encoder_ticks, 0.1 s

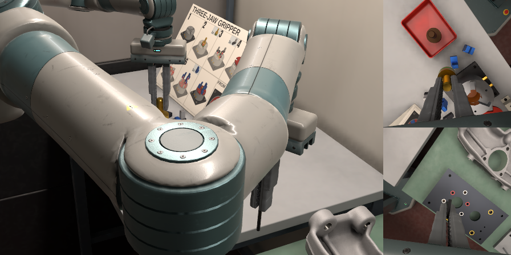R joints 105 96 -103 133 -89 93 -159, 350 -492 238, 0 0 -100, 29 -96 0, 4. L joints 73 22 -81 114 76 -98 138, 503 30 157, 1 0 -100, -74 67 -1, 18. Torso joints 836. Base. Camera -148 -961 735, 53 70 -48, 80 -60 1
3248,3141,878,3565,1030,3105,235,4,2880,2294,1122,3340,2911,935,3613,18,836,0,0,2048

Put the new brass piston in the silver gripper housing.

3247,3141,877,3565,1028,3104,234,0,2883,2386,1137,3374,2928,937,3557,0,837,0,0,2048
